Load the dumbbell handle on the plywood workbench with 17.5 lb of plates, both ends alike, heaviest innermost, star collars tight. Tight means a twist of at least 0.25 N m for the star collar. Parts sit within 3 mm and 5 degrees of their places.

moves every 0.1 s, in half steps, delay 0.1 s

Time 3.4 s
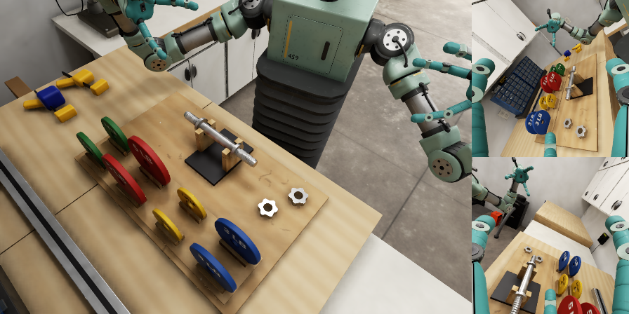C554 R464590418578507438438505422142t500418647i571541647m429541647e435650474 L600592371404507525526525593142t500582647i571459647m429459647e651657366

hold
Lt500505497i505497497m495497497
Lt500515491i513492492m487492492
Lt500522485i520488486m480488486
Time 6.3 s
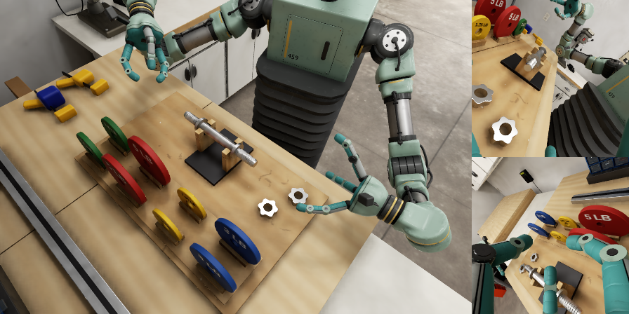C554 R451611395517538409462588530047t500466647i526515647m474515647e435652477 L552645346422507563513405528142t500600635i587450635m413450635e625671367

R486524471536538463500t500502501i505503502m495503502 L450554475541506478500
R486524471536538463500 L469532485525504486500
R486522471536538465500
R486522471536536465500e491446473
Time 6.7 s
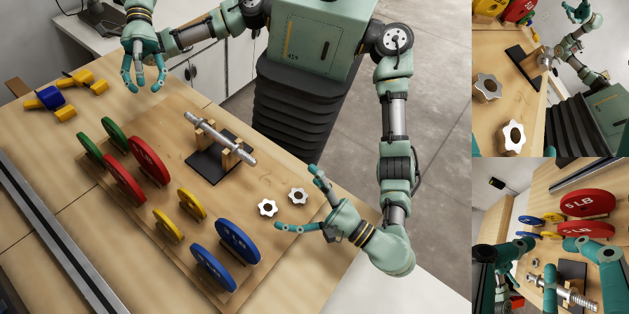C554 R447616390508555417492584554042t500469646i524514646m476514646e433644473 L542655341426500567500400500142t500600635i587450635m413450635e617668364

R487522469536536465500e492442477
R484524470536536465500e494442478
R484522470534536464500e499446471
R484524470534536464500e503446460
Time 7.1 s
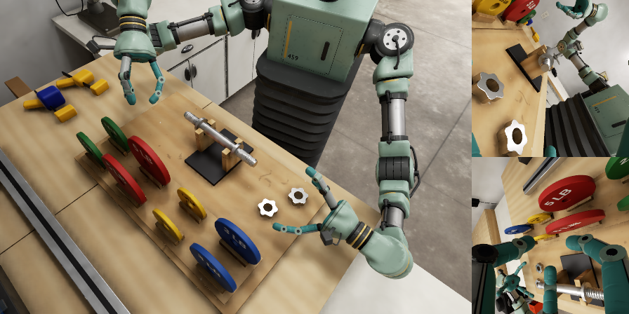C554 R444621385504571430522568570046t500469647i527515647m473515647e432633469 L542655341426500567500400500142t500600635i587450635m413450635e616668364

R483524467534538464500e506448457
R483524467536538465500e510450454
R484522470536536465500e513450451
R485522473533534466500e516460450 L503498503
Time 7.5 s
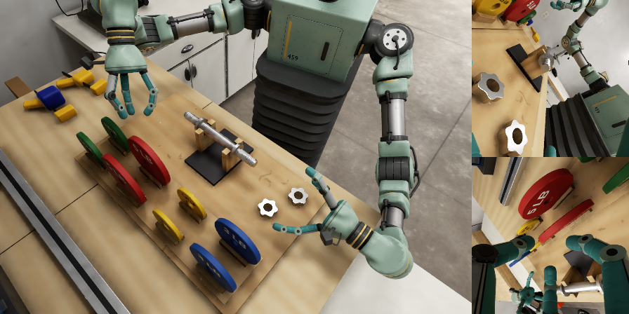C554 R441626379507583445552544574046t500469647i527515647m473515647e433624463 L542655341426500567500400500142t500600635i587450635m413450635e616668364

R486520475529530471500
R491512484518520481500
hold
hold
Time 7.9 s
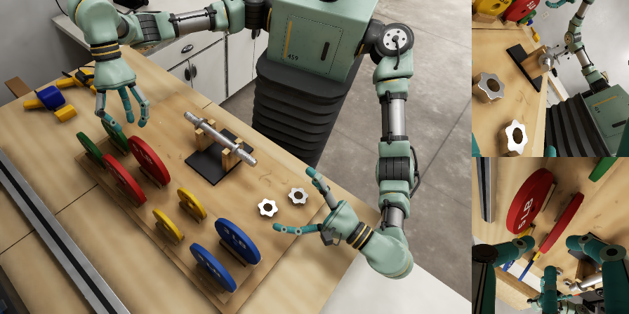C554 R438631375515590460571519568046t500469647i527515647m473515647e435618456 L542656341426500567500400500142t500600635i587450635m413450635e616668364

hold
hold
hold
L502496505
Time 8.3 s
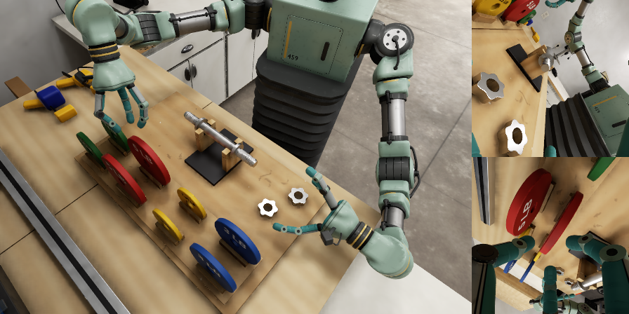C554 R438630375515590460571518568046t500469647i527515647m473515647e435618456 L542655341426500567500400500142t500600635i587450635m413450635e616668364

R503496503 L502494505
hold
hold
hold
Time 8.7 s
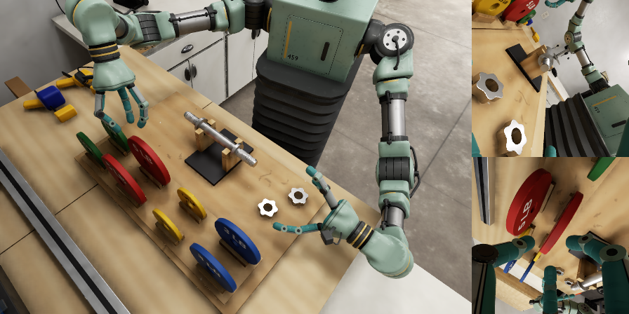C554 R438630375515590460571518568046t500469647i527515647m473515647e435618456 L542655341426500567500400500142t500600635i587450635m413450635e617668364

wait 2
Le505488493
Le518480488
Le528470483
Le529468481
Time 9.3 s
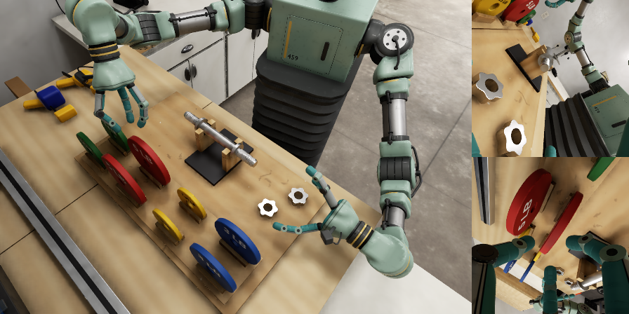C554 R438630375515590460571518568046t500469647i527515647m473515647e435618456 L542655341426500567500400500142t500600635i587450635m413450635e620666363

Le526466483
Le525464482
Le522462483
Le520458482
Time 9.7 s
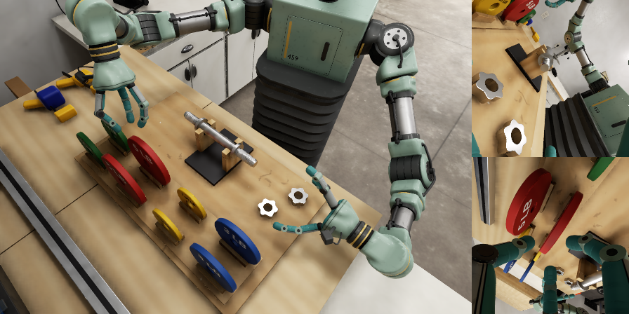C554 R439630375515590460571518568046t500469647i527515647m473515647e435618456 L542655341426500567500400500142t500600635i587450635m413450635e624662361

Le517458483
Le516456483
Le511456483
Le509456484
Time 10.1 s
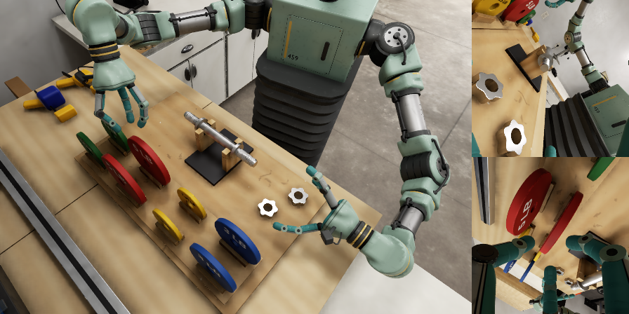C554 R438630375515590460571518568046t500469647i527515647m473515647e435618456 L542655341426500567500400500142t500600635i587450635m413450635e629655358

Le503464488
hold
hold
hold
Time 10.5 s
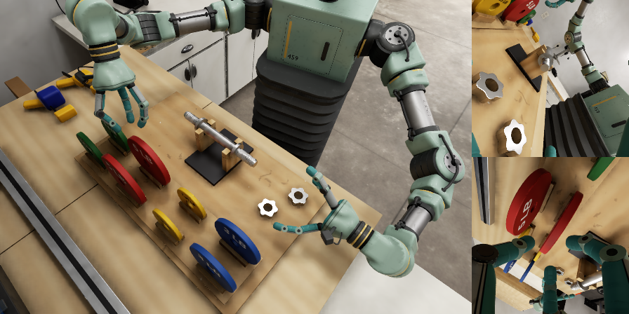C554 R439630375515590460571518568046t500469647i527515647m473515647e435618456 L542655341426500567500400500142t500600635i587450635m413450635e631649356

R504502501
R506526500
R512556498
R518584492
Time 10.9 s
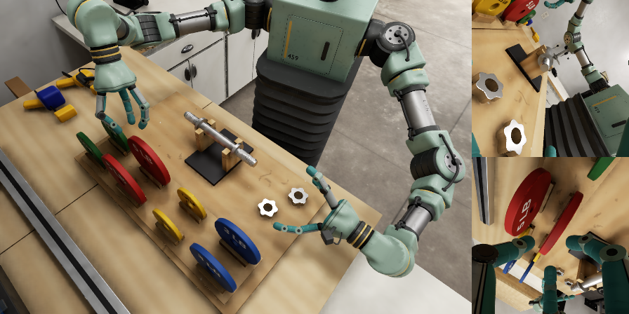C554 R439634374514590460571519568046t500469647i527515647m473515647e435621456 L542655341426500567500400500142t500600635i587450635m413450635e631649356

R523596486500502500500
R528598479
R529592477t500504500i496498500m504498500
R527578481t500505500i495497500m505497500
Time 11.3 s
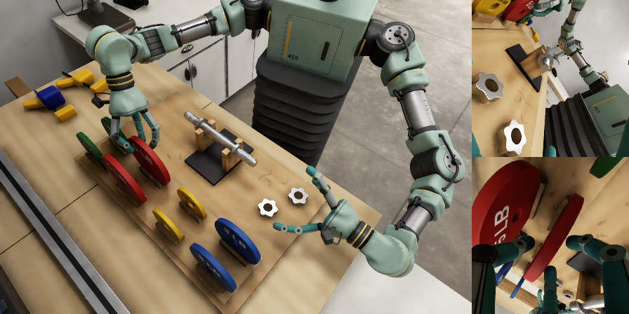C554 R443650371514591460572518567046t500469647i527515647m473515647e436630456 L542655341426500567500400500142t500600635i587450635m413450635e631649356

R521560485t500505500
R514534493t500505500i495497500m505497500
R507514499t500505500i495497500m505497500
Rt500505500i495497500m505497500
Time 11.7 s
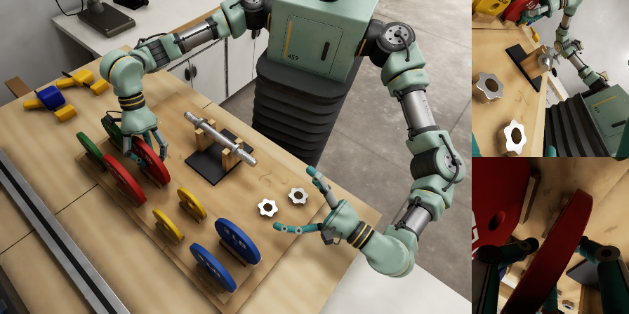C554 R446660369514591460572518567033t500475647i521512647m479512647e438638455 L542655341426500567500400500142t500600635i587450635m413450635e631649356

Rt500505500i495497500m505497500
Rt500505500i495497500m505497500
Rt500505500i495497500m505497500
Rt500501500i495497500m505497500
